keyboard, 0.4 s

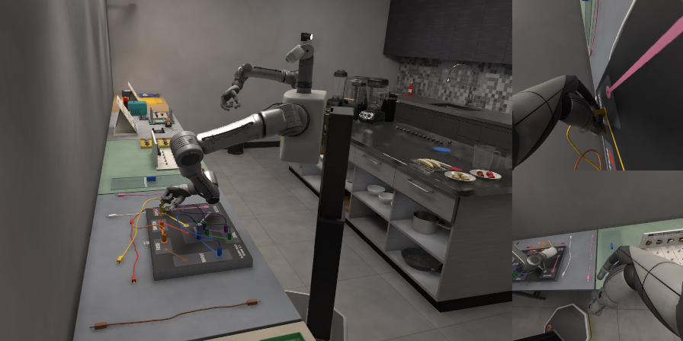R -115 354 2097, 30 73 -61, -95 31 -9, 14, tips 16 29 122, 18 72 124, 7 47 81, -11 44 71. L -372 709 1525, -56 60 -58, 75 6 -66, 0, tips 18 -41 122, 19 -64 123, 7 -49 67, -11 -47 60. Base. Camera 759, 1 32 95, 100 -4 0

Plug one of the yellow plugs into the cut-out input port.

L> r2 w1 thumb -1 -1 -1 index 1 2 -2
